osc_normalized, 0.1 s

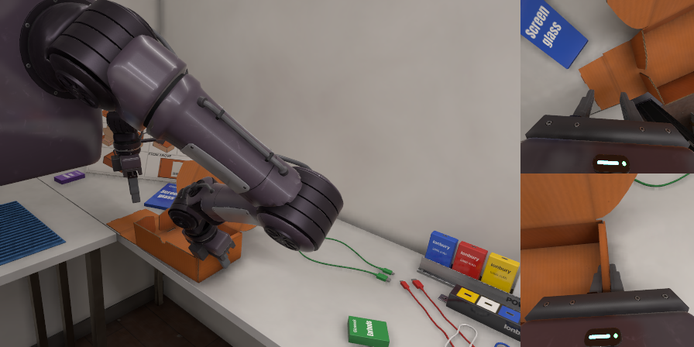R 422 -104 820, 53 0 -85, 1 -100 0, 9. L 405 215 889, 7 -7 -99, -49 -87 3, 47. Base. Camera -207 -679 1387, 74 57 -37, 63 -77 8

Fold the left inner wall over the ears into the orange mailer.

[0.000, 0.000, 0.000, 0.000, 0.000, 0.000, 0.99, -0.001, 0.032, -0.035, -0.006, 0.004, 0.107, 0.14, 0.000, 0.000, 0.000]
